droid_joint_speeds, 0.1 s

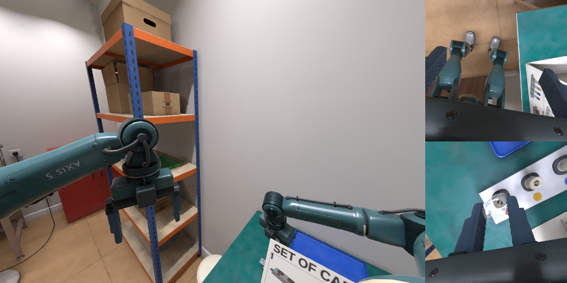R joints 37 80 -51 112 61 -88 116, 375 -465 128, 3 -31 -95, -99 -10 0, 26. L joints 98 4 -72 84 -83 109 -98, 415 -43 372, 0 0 -100, 0 -100 0, 110. Torso joints 453. Base. Camera 112 -44 632, 86 -45 -24, -47 -88 0

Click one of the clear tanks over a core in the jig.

[-0.04, -0.02, -0.03, 0.01, -0.05, 0.05, 0.04, 1.00, 0.00, 0.00, 0.00, 0.01, 0.00, 0.00, 0.01, 0.00, 0.000, 0.000, 0.000, 0.00]
